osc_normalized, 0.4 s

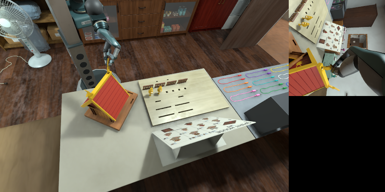R -53 -681 1150, -56 -42 -71, 56 -83 5, 0, tips 15 38 124, 16 54 126, 7 45 64. Base. Camera -209 -1135 1588, 37 41 -84, 82 -57 8

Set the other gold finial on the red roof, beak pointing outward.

[-0.007, 0.006, -0.020, 0.000, 0.000, 0.000, 1.00, 0.000, 0.000, 0.000, 0.000, 0.000, 0.000, 0.000, 0.000, 0.000, 0.000, 0.000, 0.000]
